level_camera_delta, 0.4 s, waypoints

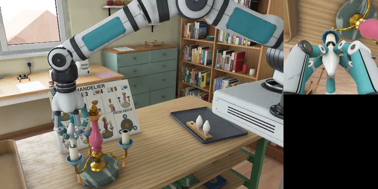R -236 382 688, 0 100 0, 98 0 -19, 28, tips 0 -21 146, 20 -7 145, 13 18 146, -13 18 146, -20 -7 146. Base. Camera 628, 0 34 94, 100 1 0

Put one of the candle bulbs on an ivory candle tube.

R499503501500500500485t500516492i482505489m487484489r512484489l519505489 B500500500
